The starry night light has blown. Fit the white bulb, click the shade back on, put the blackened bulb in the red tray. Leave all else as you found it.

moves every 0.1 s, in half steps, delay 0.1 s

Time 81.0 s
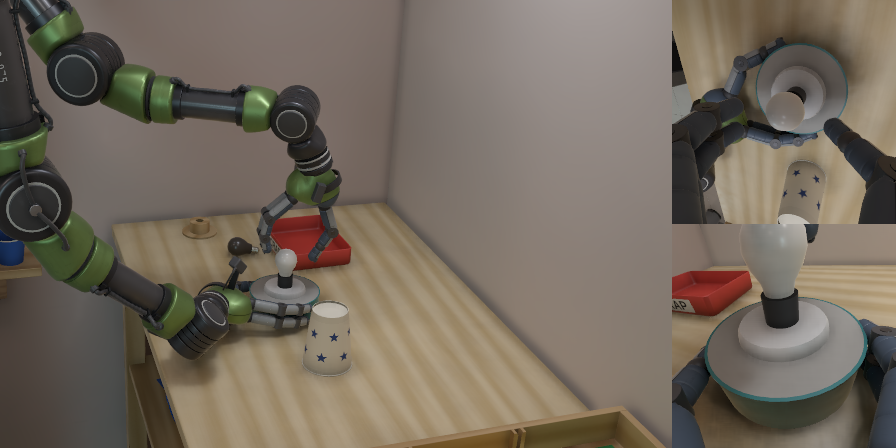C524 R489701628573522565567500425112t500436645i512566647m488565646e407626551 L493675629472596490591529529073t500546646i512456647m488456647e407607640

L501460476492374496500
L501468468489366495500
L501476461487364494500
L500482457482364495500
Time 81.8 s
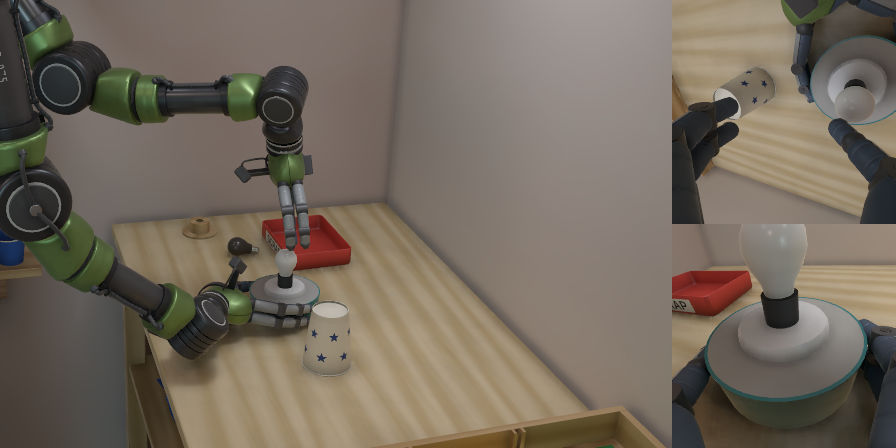C524 R489701628573522565567500425112t500436645i512566647m488565646e407626551 L495667616521590462480541589078t500548646i512454647m488453646e402610637

L500502452460366498500
L499504451454368499500
L500506450447370499500
L499508451442372500500
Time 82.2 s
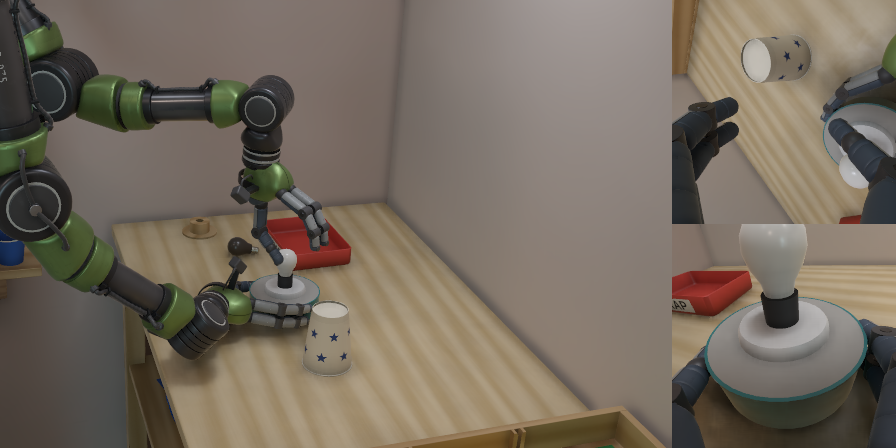C524 R489701628573522565567500425112t500436645i512566647m488565646e407626551 L496667608550581470428558539078t500548646i512454647m488453646e397613636

L500510452436374504500
L500510452430378506500
L500512452422380506500
L500514452416384507500
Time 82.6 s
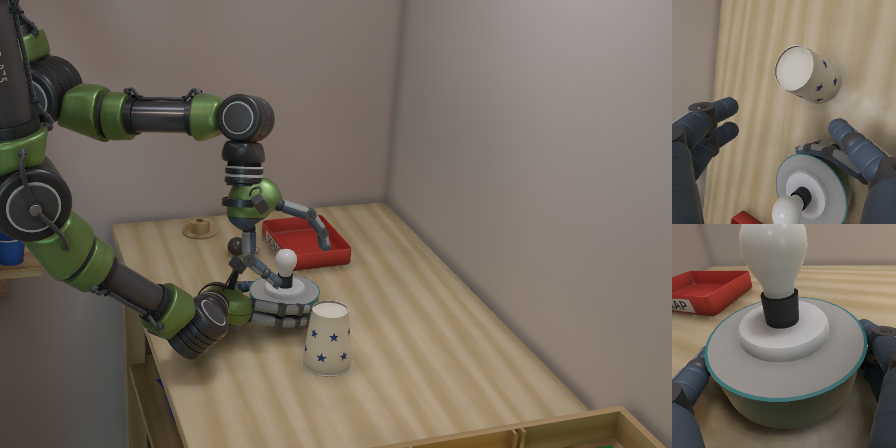C524 R489701628573522565567500425112t500436645i512566647m488565646e407626551 L497669599567573487431554451078t500548646i512453647m488453646e388618637

L502516456412392508500
L502518460412402508500
L501518473426422508500
L501514483444444506500
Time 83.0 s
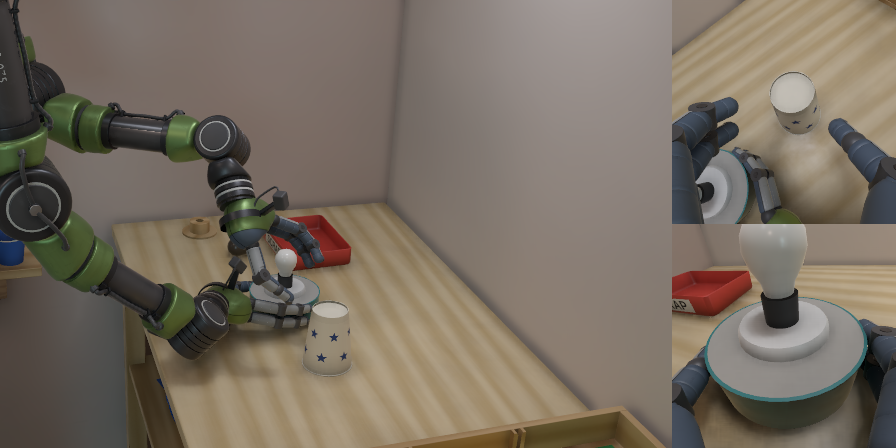C524 R489701628573522565567500425112t500436645i512566647m488565646e407626551 L497672591569572492474514405078t500548646i512454647m488453646e381621637

L499508491468470502500
L499502496484486498500
hold
hold
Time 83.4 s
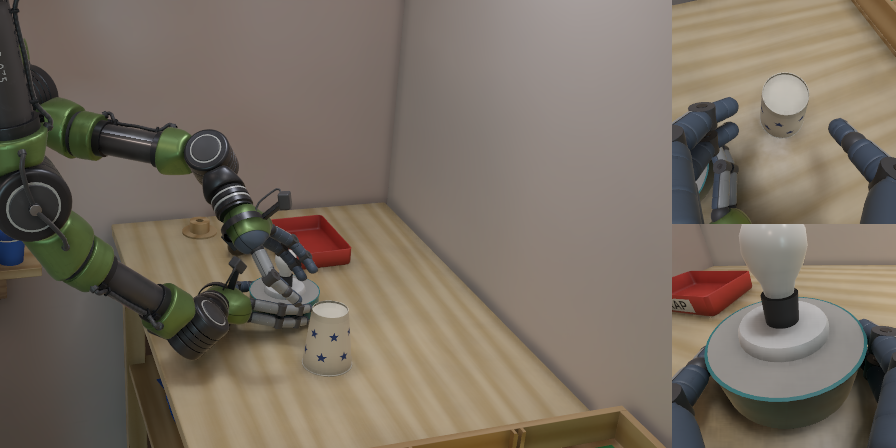C524 R489701628573522565567500425112t500436645i512566647m488565646e407626551 L497673590570571491487500401078t500548646i512454647m488453646e379622638

hold
L507508500
L516520499
L533542495
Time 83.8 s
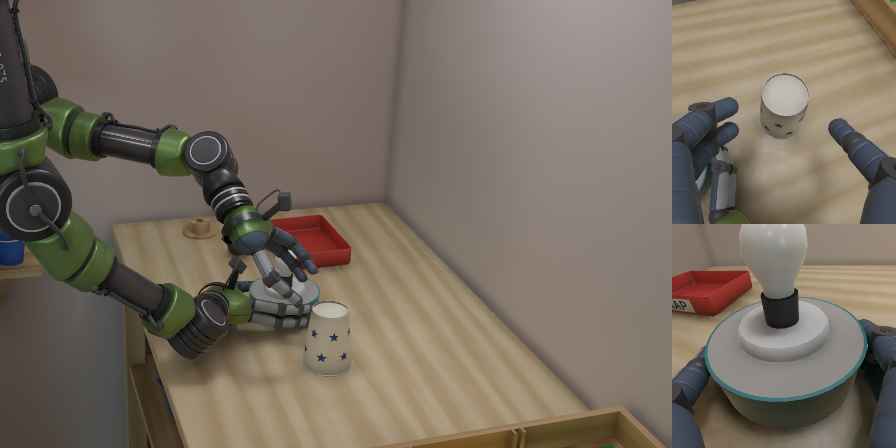C524 R489701628573522565567500425112t500436645i512566647m488565646e407626551 L498674590570571491487500401078t500548646i512454647m488453646e379621638

L545558492t500496500i500504500m500505500
L551566490i500505500
L547562491t500495500m500505500
L533546495t500495500i500505500m500505500
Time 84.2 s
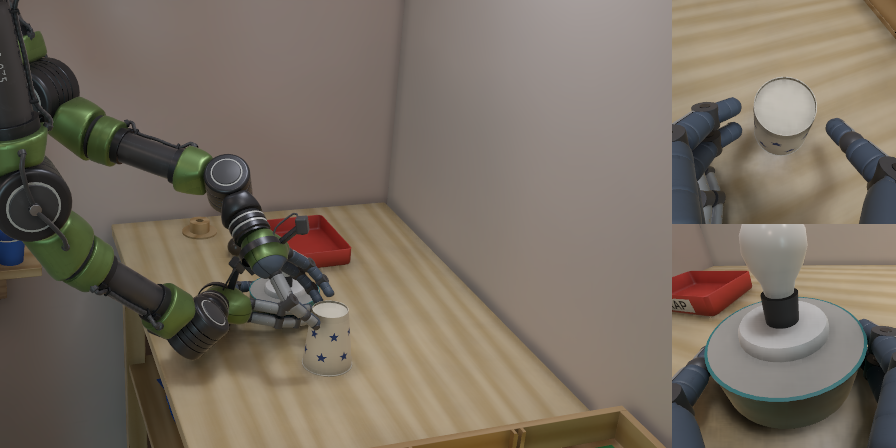C524 R489701628573523565567500425112t500436645i512566647m488565646e407626551 L507685589570571491487500401070t500544646i512457647m488457646e392616634

L521528498t500495500i500505500m500505500
L509514499t500495500i500505500m500505500
Lt500495500i500505500m500505500
Lt500495500i500505500m500505500
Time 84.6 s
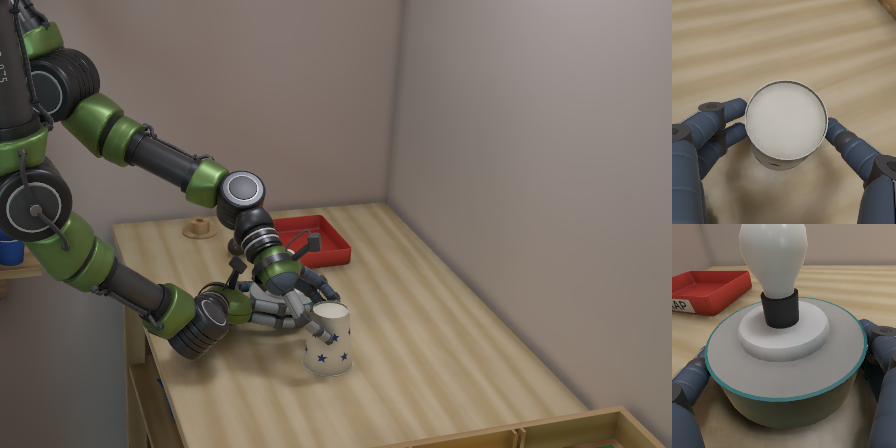C524 R489701628573522565567500425112t500436645i512566647m488565646e407626551 L510689588570571491487500401060t500539646i512463647m488462646e398612633

Lt500501500i500505500m500500501
Lt500501500i500505500
Lt500496500i500502500m500503500
L498498501t500494499
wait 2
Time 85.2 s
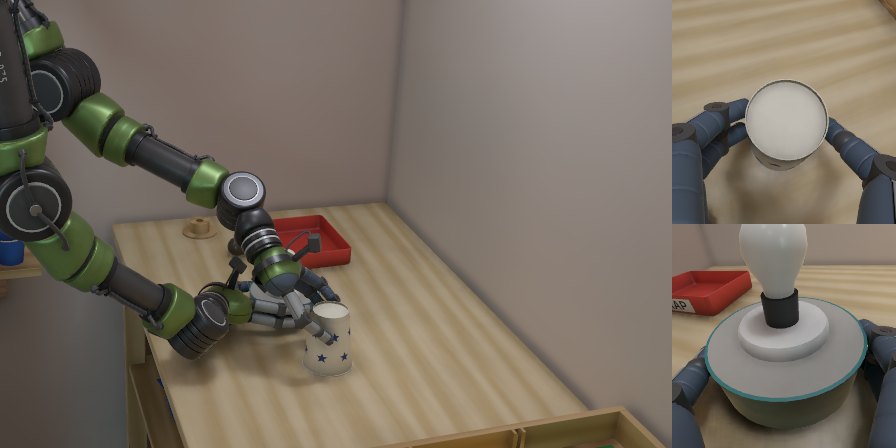C524 R489701628573522565567500425112t500436645i512566647m488565646e407626551 L510689588570571491487500401058t500538646i512465647m488462647e398612633

Li500502499
Lt500497500
hold
hold
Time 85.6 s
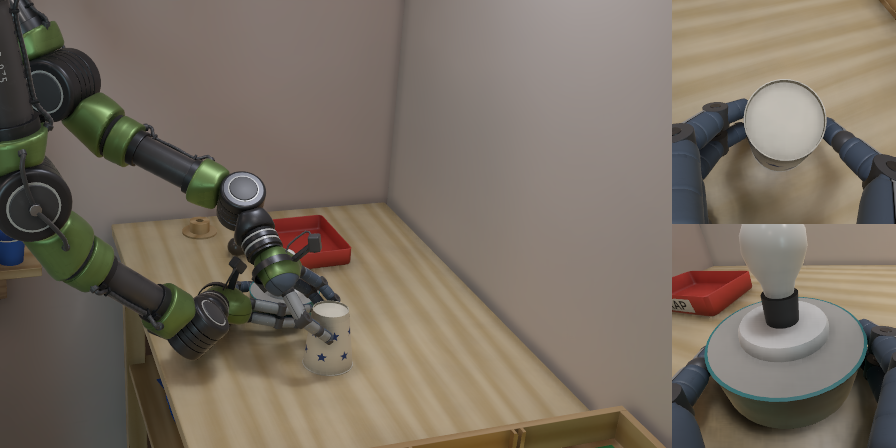C524 R489701628573522565567500425112t500436645i512566647m488565646e407626551 L510689588570571491487500401057t500537645i512465646m488462647e398612633

L498486501
L498468504500498500500
L493438512500496500500
L487414523500492500500
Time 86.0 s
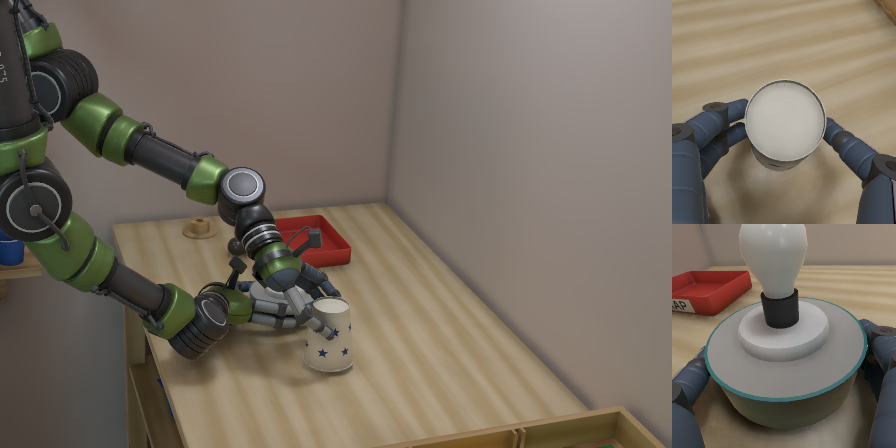C524 R489701628573522565567500425112t500436645i512566647m488565646e407626551 L510686589570571491488500401057t500537645i512465646m488462647e397613633

L475396543500488500500i500503500m500504500
L467392563500486500500
L459400582500484500500
L453412596500484500500
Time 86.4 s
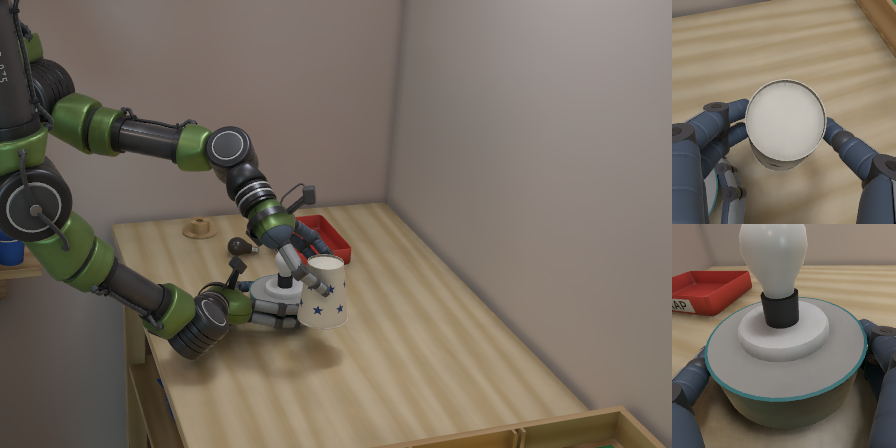C524 R489701628573522565567500425112t500436645i512566647m488565646e407626551 L506670596570571495494500400056t500537646i512466646m488463647e386619637

L448428606500484500500
L445442613502486499500
L443464614502486499500
L446488610502486499500
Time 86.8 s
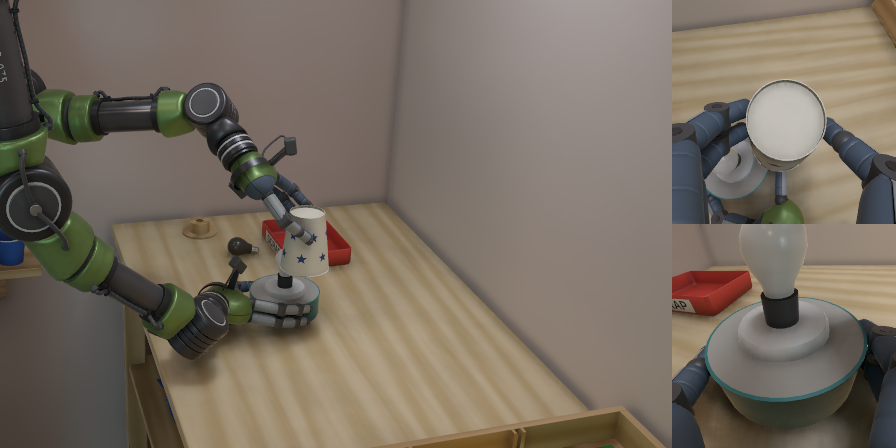C524 R489701628573522565567500425112t500436645i512566647m488565646e407626551 L497658614570571502502500400056t500537646i512466646m488463647e374623643

L455520587500488500500
L469548561
L482562534
L491562515
